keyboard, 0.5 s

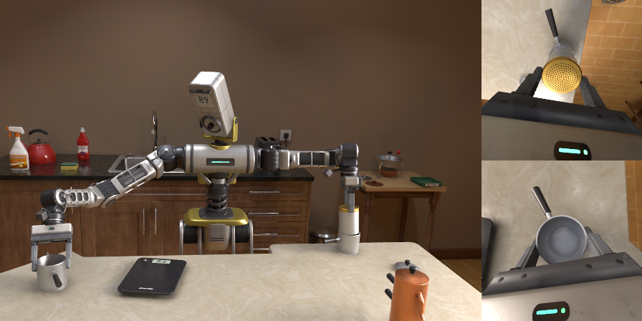R -543 594 1134, 16 82 -55, -96 0 -28, 81. L 424 489 1474, 8 99 -8, 7 7 100, 72. Base. Camera 661, 1 22 98, 100 -4 0

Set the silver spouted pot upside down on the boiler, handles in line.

R> x10 L> d7 f3 s8 i4 j4 x10
